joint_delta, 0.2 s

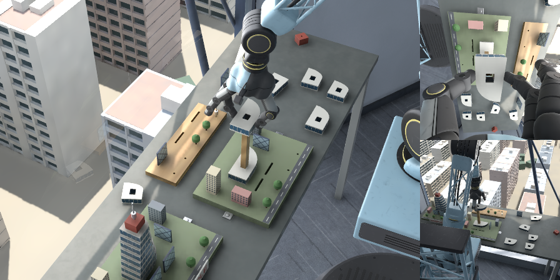R joints 39 15 44 132 -20 34 23, 529 1 237, 8 0 -100, 100 -6 8, 51, tips 0 -39 176, 30 95 177, 0 36 178, -30 95 176. Torso joints 500. Base. Camera 99 1195 1466, 28 -63 -72, -91 -41 0

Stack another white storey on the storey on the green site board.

R486503490498488508519485t500508498i500500500m500488498r500500500 B500500500
